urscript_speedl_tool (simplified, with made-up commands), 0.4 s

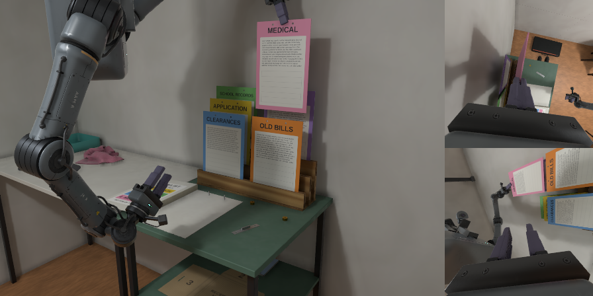R -188 367 1049, 46 -62 64, 36 79 50, 32. L 226 -97 1377, 27 94 -21, -59 -1 -81, 2. Base. Camera 595, 0 26 96, 100 1 0

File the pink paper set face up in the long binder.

right: speedl(in_tool([0.000, 0.000, 0.000, 0.00, 0.00, 0.00]), a=5)
right: rq_move(168)
left: speedl(in_tool([-0.051, 0.173, -0.008, -0.29, 0.00, -0.11]), a=5)
left: rq_move(255)
set_base([0.000, 0.000, 0.000])
